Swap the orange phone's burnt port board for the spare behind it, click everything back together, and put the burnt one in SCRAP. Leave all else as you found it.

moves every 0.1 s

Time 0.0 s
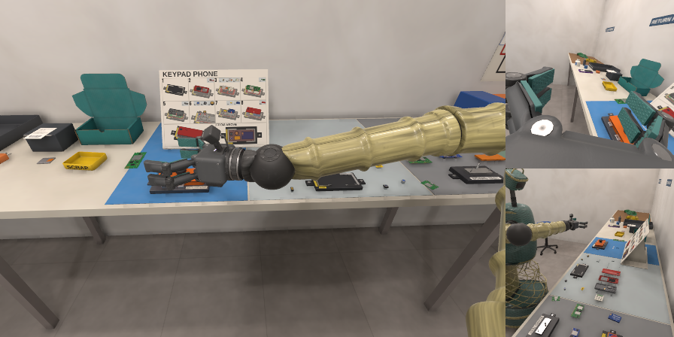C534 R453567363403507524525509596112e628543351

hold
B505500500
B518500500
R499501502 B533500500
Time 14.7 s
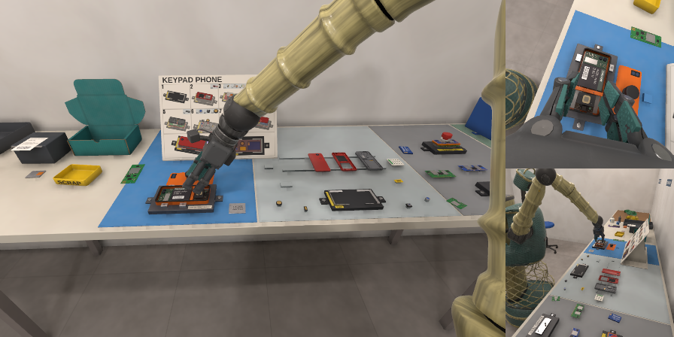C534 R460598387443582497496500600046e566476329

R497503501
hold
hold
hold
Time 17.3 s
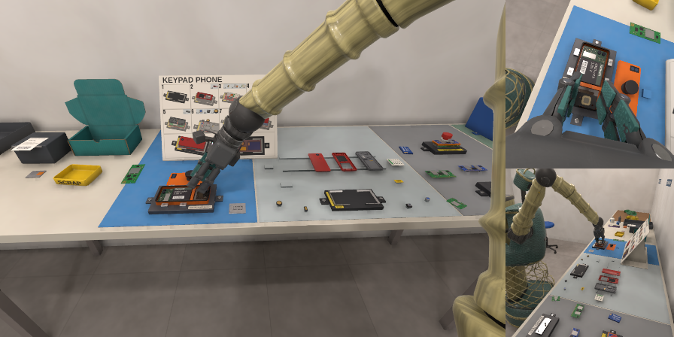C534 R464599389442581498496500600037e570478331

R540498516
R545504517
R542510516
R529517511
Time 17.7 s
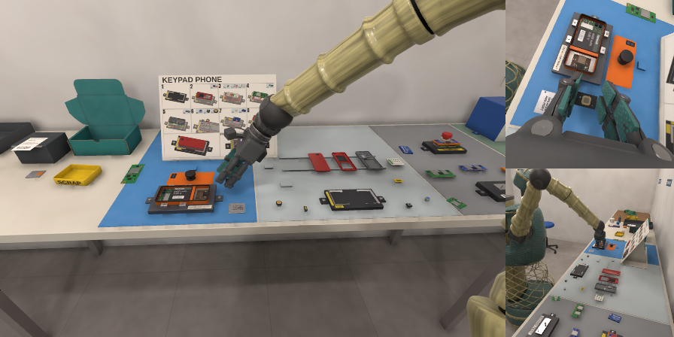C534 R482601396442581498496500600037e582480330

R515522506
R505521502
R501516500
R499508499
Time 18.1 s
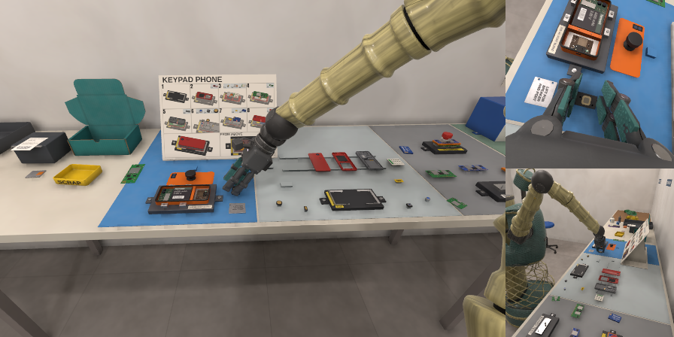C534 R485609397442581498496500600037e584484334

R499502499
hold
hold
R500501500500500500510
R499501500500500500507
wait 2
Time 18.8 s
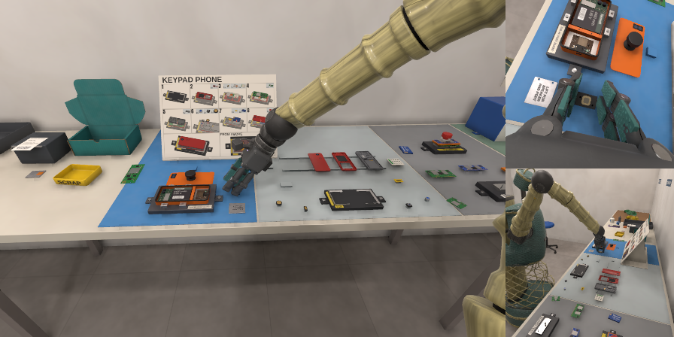C534 R485609397442582498496500600037e584485335

hold
hold
R499495499
R499485499
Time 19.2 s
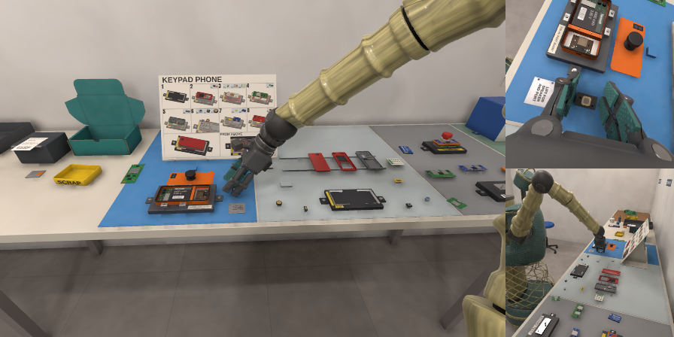C534 R485609397442581498496500600044e584484334

R493476496e499489488
R482472492
R471478487
R462487483
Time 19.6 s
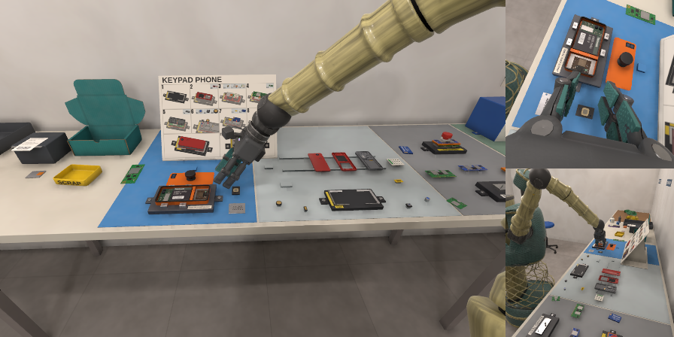C534 R478599394442582498496500600044e580479329

R463495483
R471500487
R480503491
R488505494
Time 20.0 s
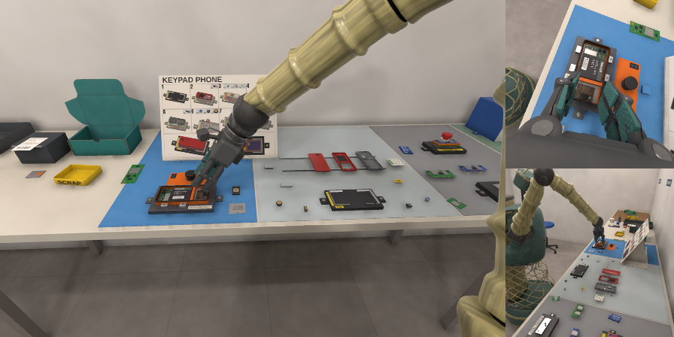C534 R466598388442582498496500600044e570476329

R494504497
hold
R500500500
hold
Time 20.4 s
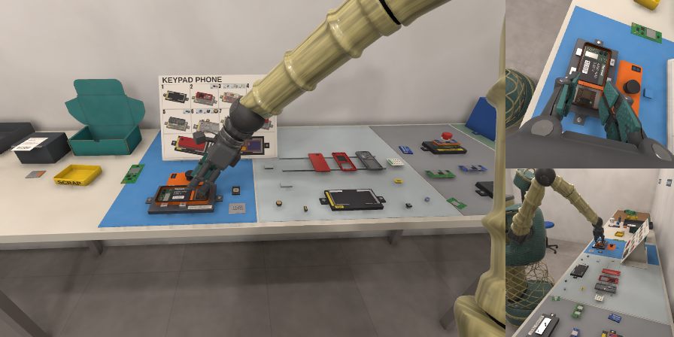C534 R463599387442582498496500600044e569477330

hold
R500505500500500500471
R499509499
R499510500
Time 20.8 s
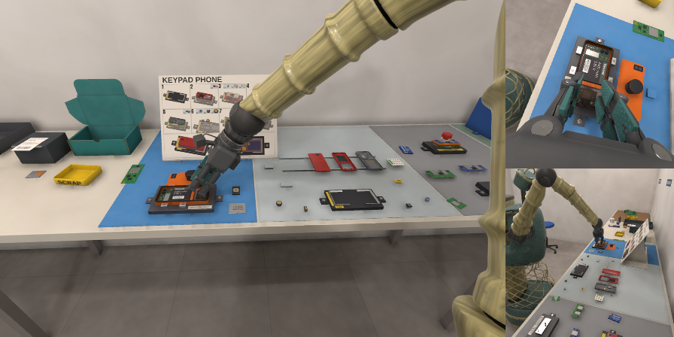C534 R463602387442581498496500600021e569478331

R500507500
R500505499
R500505499
R500504500
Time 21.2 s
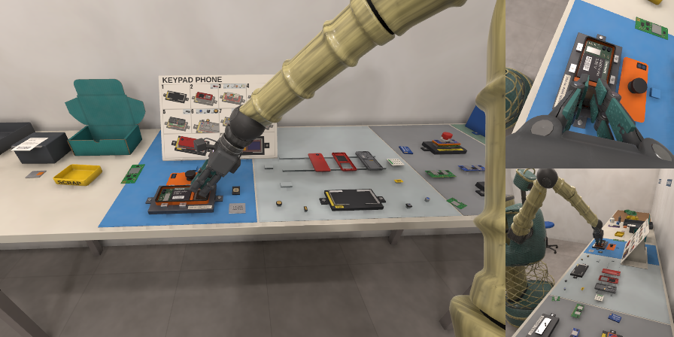C534 R463604387442581498496500600015e569479332

R500503500
hold
hold
R499501500500500500492
hold
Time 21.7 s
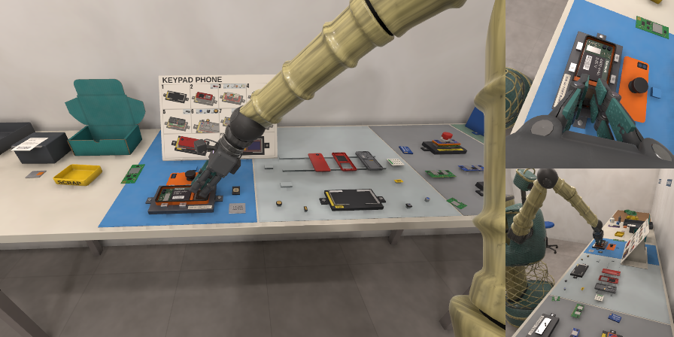C534 R463605387442581498496500600012e569479333

R500501500
hold
hold
R500501500500500500497
hold
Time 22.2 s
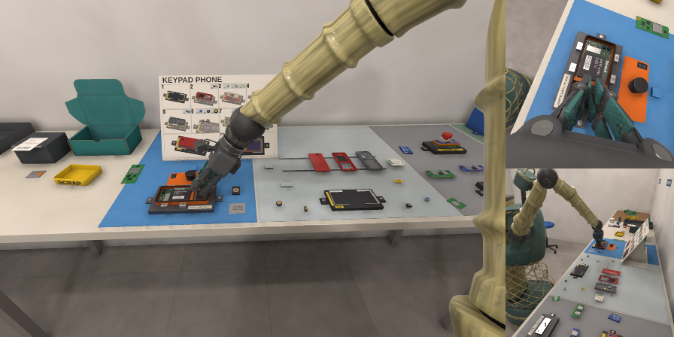C534 R463605387442581498496500600008e569479333

hold
Re507504503
Re515509507
Re519512510
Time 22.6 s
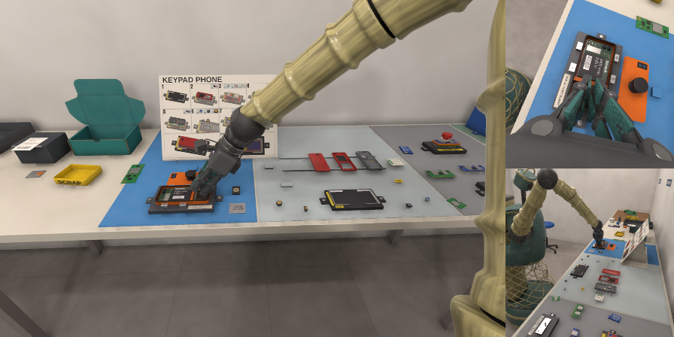C534 R463605387442582498496500600008e572481334

Re520514511
Re520515510
Re519515510
Re519516511
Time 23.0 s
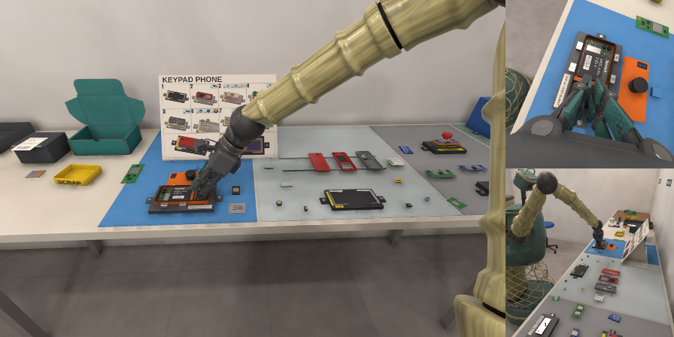C534 R463605387442582498496500600008e580487338

Re519517511
R500498500e517514508
R500493500e510505501
R496484500500501500500e502496495
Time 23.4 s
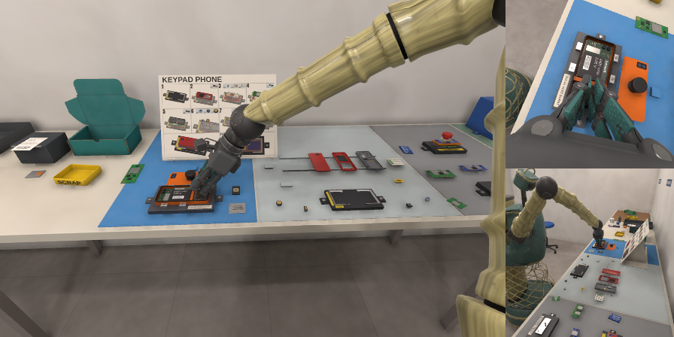C534 R463604387442581498496500600008e586491341

R489475502
R478473505500502500500
R466478509500504500500
R457483511500505500500
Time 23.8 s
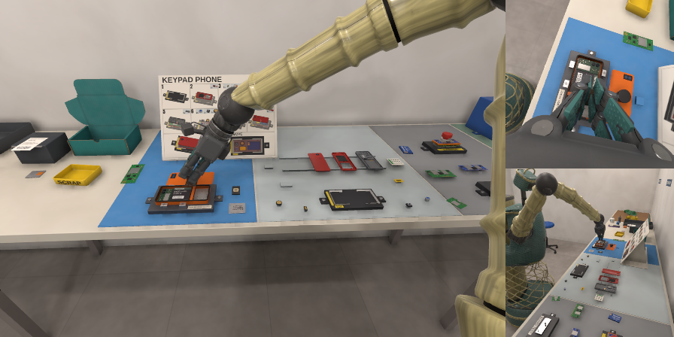C534 R457594389442582499498500600008e578486338

R452487512500506500500
R450491513500506500500e453495504
R449494513500506501500
R448496513500506501500
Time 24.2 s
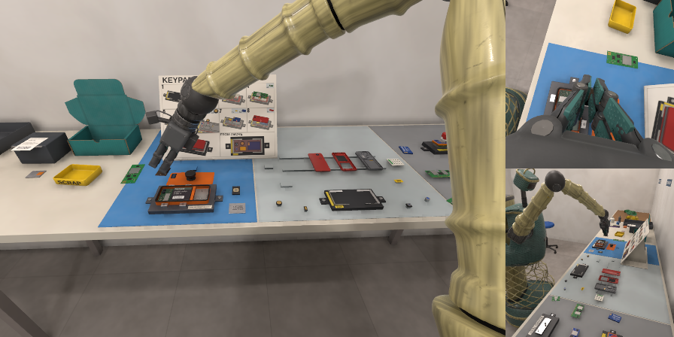C534 R433589395442582504508501600008e558484340

R448497513501506500500
R447499514501507500500
R447499514501507501500e448507500
R448500514501506501500
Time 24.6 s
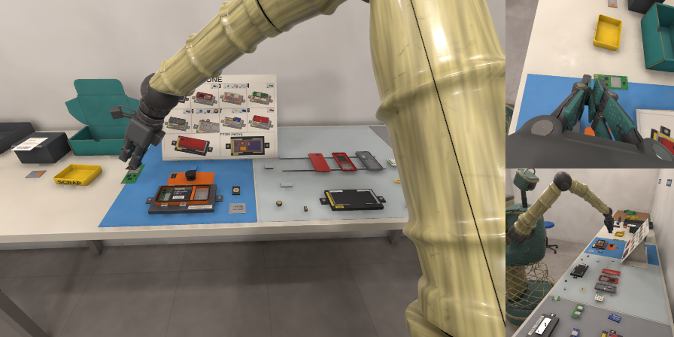C534 R414588400443582509516500599008e534485340

R448500515501506501500
R447499514501507501500
R448500514501507500500
R449501514500506500500e450519496
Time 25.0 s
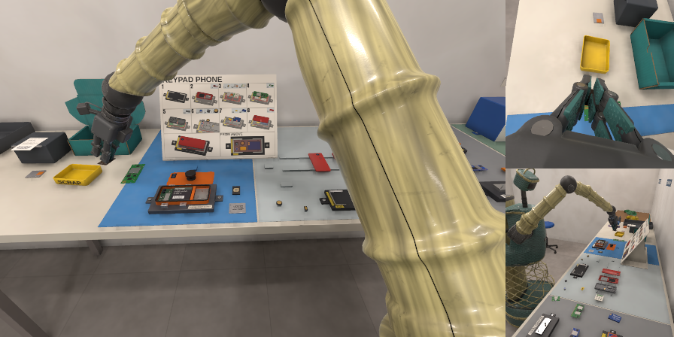C534 R388588407444582515526500597008e510490338

R450502513500506501500e453522497
R451503514501506501500e453524495
R453504513501506501500e454526494
R457507512501506500500e458528495
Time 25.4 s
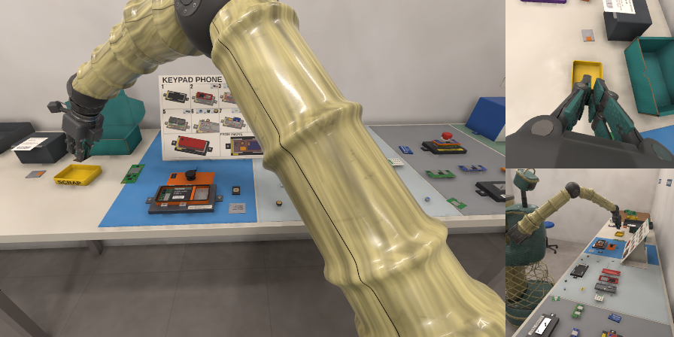C534 R367590413446582519534501594008e490501336

R463510510501505500500e464528496
R473512508501504501500e474523499
R485511505e487515502
R495508503e496508503
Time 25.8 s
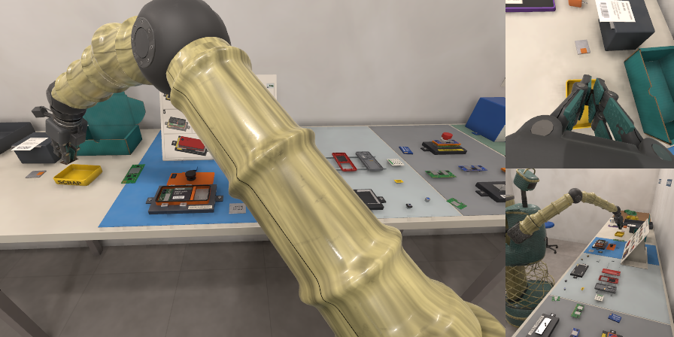C534 R354594416447582522539500592008e479511336

Re500503502
R500500501
hold
hold
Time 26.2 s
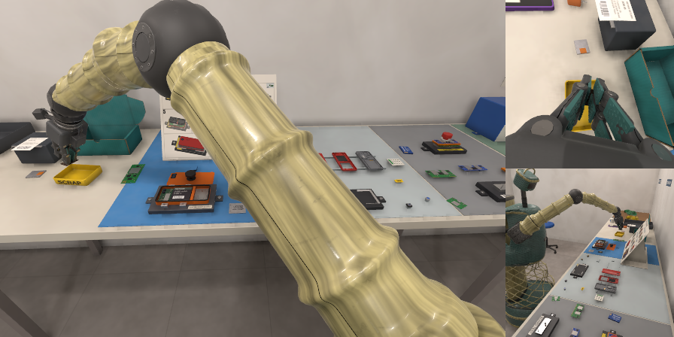C534 R354595416446581522539500592008e478512336

R506512499
R510523498
R508527498
R503524499
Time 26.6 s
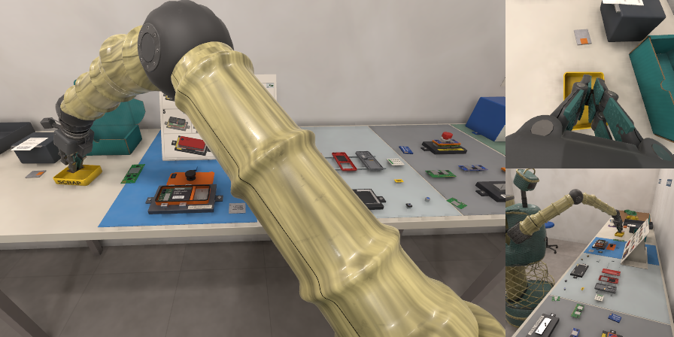C534 R357602416446581523539500592008e479513338

R501519499
R500513500
R500506500
hold
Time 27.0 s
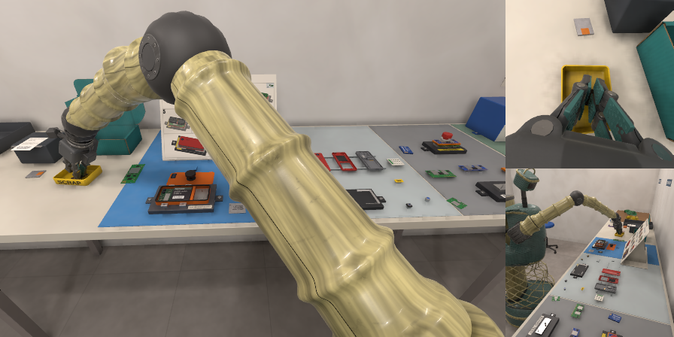C534 R357609416446581522539500592008e478515339

hold
R500500500500500500518
hold
hold
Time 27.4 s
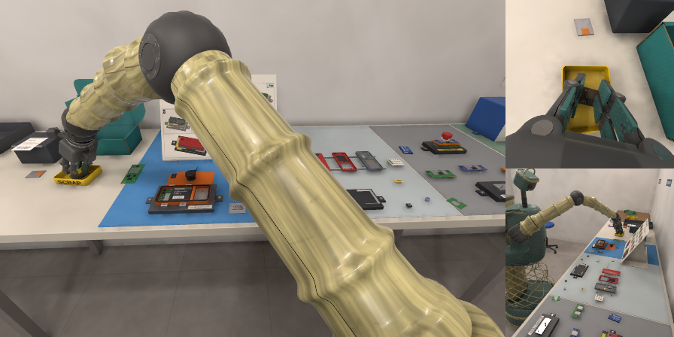C534 R357609416446581523539500592026e478515339

hold
R500494500
R500482500e504493498
R500473500e505490497
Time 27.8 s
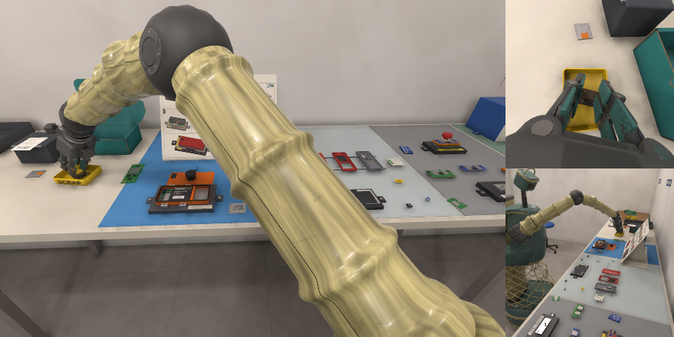C534 R357604416446581523539500592026e479514338

R500472500e504489495
R500479500e503492496
R500489500e502496498
hold
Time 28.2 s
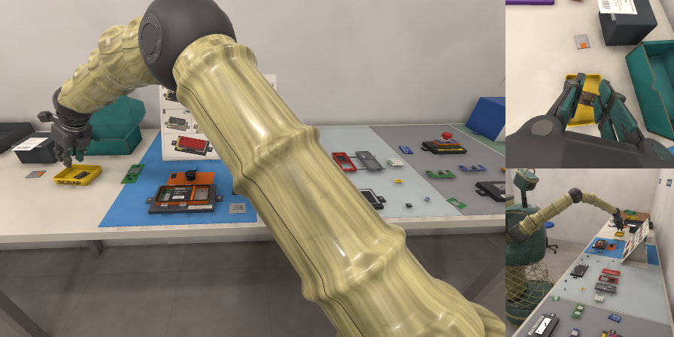C534 R357597416446581523539500592026e480510337

hold
R513494498500499500532
R527488497
R539485496500498500500
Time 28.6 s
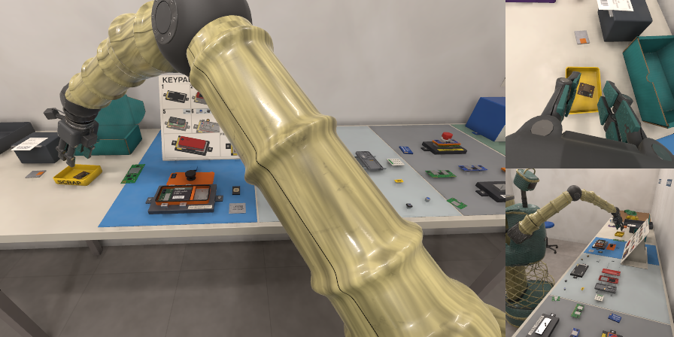C534 R364594415446581522538500593054e485505336

R545491495500496500500e542474507
R548495495500496499500e547476509
R551495495499496499500e548478507
R551495494499496500500e547481505
